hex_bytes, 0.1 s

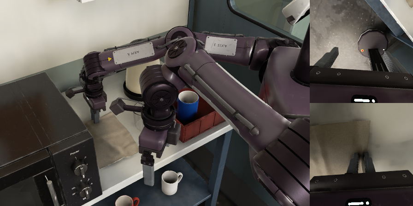R -226 852 926, -6 100 -3, -50 0 86, 13. L 10 574 486, 1 100 0, 32 0 95, 110. Camera 866, 0 64 77, 100 -1 0

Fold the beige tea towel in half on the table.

800800800800800800F10800800800800800800000
